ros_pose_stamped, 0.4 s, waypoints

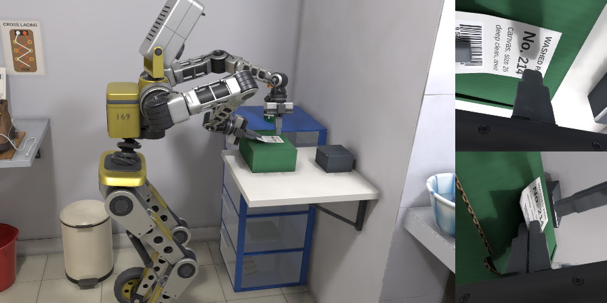R 459 46 108, 94 -1 -34, 34 0 94, 0. L 541 39 129, 0 -26 -97, 100 0 0, 0. Base. Camera -44 -1597 722, 21 90 -37, 98 -21 5
right_pose: {position: {x: 0.4595, y: 0.0456, z: 0.1077}, orientation: {x: 0.581, y: 0.575, z: 0.405, w: 0.409}}
right_gripper: {position: 0.0002}
left_pose: {position: {x: 0.5409, y: 0.0385, z: 0.1294}, orientation: {x: 0.702, y: 0.700, z: -0.094, w: 0.092}}
left_gripper: {position: 0.0000}
base: {forward: 0.0000, left: 0.0000, turn_left: 0.000}

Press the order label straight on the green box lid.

right_pose: {position: {x: 0.4597, y: 0.0456, z: 0.1139}, orientation: {x: 0.585, y: 0.576, z: 0.402, w: 0.406}}
right_gripper: {position: 0.0000}
left_pose: {position: {x: 0.5411, y: 0.0382, z: 0.1092}, orientation: {x: 0.702, y: 0.699, z: -0.094, w: 0.093}}
left_gripper: {position: 0.0001}
